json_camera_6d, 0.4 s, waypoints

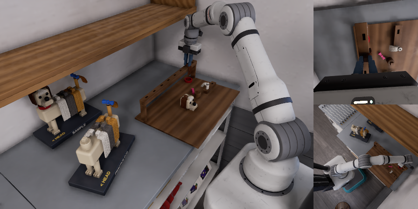R 169 -225 1224, -2 78 63, 82 38 -44, 13. Base. Camera 699, -2 -80 -60
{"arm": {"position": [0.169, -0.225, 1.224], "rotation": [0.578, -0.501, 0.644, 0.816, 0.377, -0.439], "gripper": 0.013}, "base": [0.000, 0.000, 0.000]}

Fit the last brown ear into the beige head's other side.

{"arm": {"position": [0.169, -0.235, 1.213], "rotation": [0.567, -0.505, 0.651, 0.823, 0.370, -0.431], "gripper": 0.000}, "base": [0.000, 0.000, 0.000]}
